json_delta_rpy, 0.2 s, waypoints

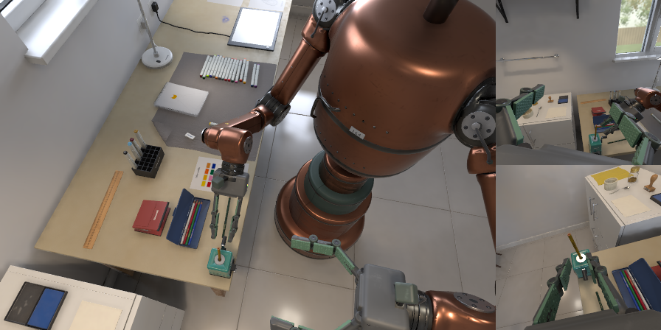R 626 38 195, 54 53 -65, 70 -71 0, 36. L 615 254 515, 64 -75 -18, -76 -57 -32, 138. Camera 708 289 1027, -28 -42 -87, -83 55 0

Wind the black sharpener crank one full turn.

{"right": {"position": {"x": -9.6, "y": -9.8, "z": -22.8}, "rotation": {"roll": -7.8, "pitch": 7.8, "yaw": -0.5}}, "left": {"position": {"x": -0.1, "y": -0.4, "z": 0.1}}}
